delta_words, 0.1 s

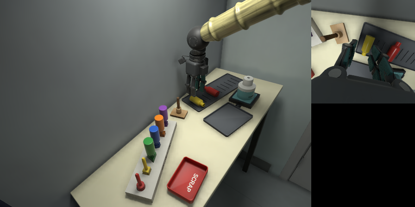R 118 497 688, -4 100 -1, 80 4 60, 43. Camera 1397, -8 63 77, 99 13 0

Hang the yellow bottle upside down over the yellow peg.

R right 7 down 14 away 13 tipnear 3 cw 2 tipright 4
